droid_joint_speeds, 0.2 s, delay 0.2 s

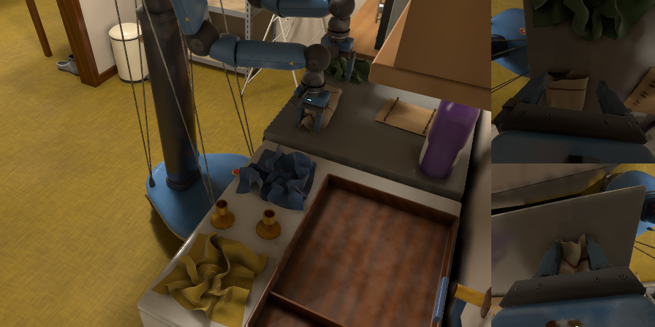R joints -12 8 85 0 -93 -77, 478 -127 864, 0 0 -100, -100 1 0, 49. L joints -15 7 97 0 -102 -76, 472 113 921, 3 0 -100, 100 -2 3, 94. Torso joints 796. Base. Camera 757 -1108 1610, -33 66 -67, 89 45 0

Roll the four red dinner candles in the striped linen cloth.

[-0.01, 0.04, -0.05, -0.01, -0.03, 0.01, 0.52, -0.24, -0.12, 0.17, -0.09, 0.17, 0.20, 0.00, 0.000, 0.000, 0.000, 0.00]
